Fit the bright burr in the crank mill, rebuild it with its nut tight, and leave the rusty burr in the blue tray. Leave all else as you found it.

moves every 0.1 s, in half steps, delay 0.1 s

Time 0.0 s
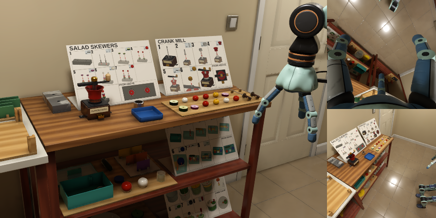C521 R581584455500600499433499426142t500418647i571541647m429541647e656516413

hold
B502501500
B506502498
B512504496
B519507494
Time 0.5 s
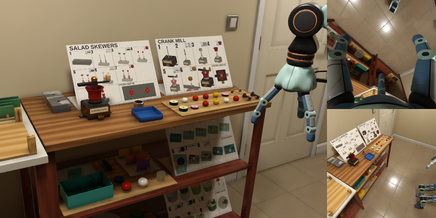C521 R580584456500600499433499426142t500418647i571541647m429541647e655516413

B525510493
B531512492
B536514490
B541515488
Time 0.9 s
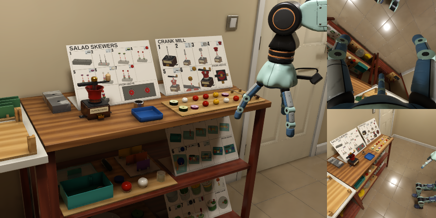C521 R567584463500600499431499428142t500418647i571541647m429541647e641516419

B545517487
B550518485
B554520484
B558521483
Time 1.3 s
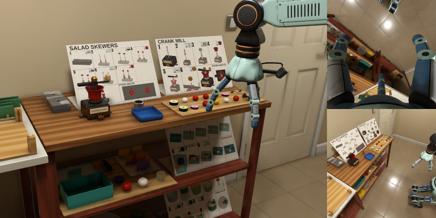C521 R550584474500600499428499430142t500418647i571541647m429541647e626516426

B561522483
B562523482
B565524481
B567525481
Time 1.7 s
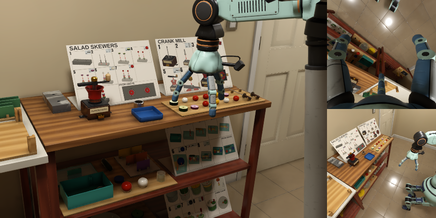C521 R524584493499600499424499435142t500418647i571541647m429541647e593516442

B567525481
B567525481
B566524481
B566524481
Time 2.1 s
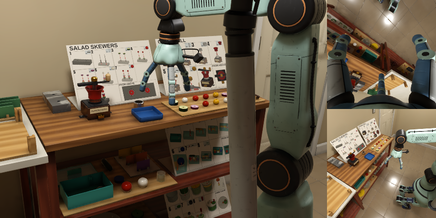C521 R499584512500600499420499440142t500418647i571541647m429541647e566516457

B565523481
B562522482
B560522482
B557521483
